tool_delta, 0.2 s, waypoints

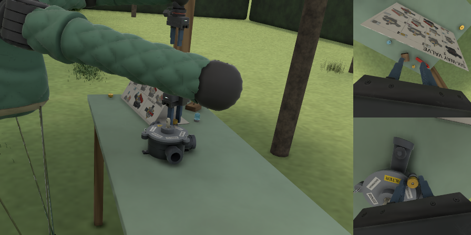R 36 499 1259, 0 100 1, 66 -1 75, 35. L 20 253 1632, 0 100 0, -61 0 79, 43. Base. Camera 596, 3 36 93, 100 -9 0

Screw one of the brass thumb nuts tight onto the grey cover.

R500501499500500444500 L500500500500500500500
